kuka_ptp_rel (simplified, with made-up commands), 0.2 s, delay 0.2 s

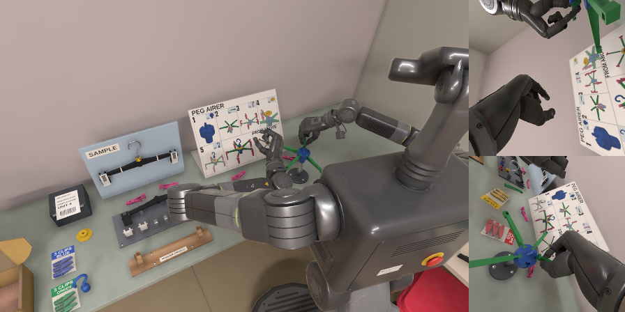R joints 55 38 -59 98 66 -57 -17, 514 -94 966, 19 1 -98, 44 89 9, 0, tips 16 39 123, 17 51 125, 7 45 63, -10 43 56, -22 42 51. L joints 53 39 -95 119 -56 -80 35, 487 113 1059, 90 44 -2, -40 79 -46, 10, tips 15 -29 124, 15 -65 126, 6 -43 74, -10 -40 66, -21 -39 60. Torso joints 369. Base. Camera -267 409 1709, 71 -19 -68, -24 -97 1

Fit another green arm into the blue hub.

R: PTP_REL {A1 -0.13, A2 -0.40, A3 0.29, A4 -1.85, A5 2.47, A6 -0.21, A7 -1.34}
L: GRIP(10.6)
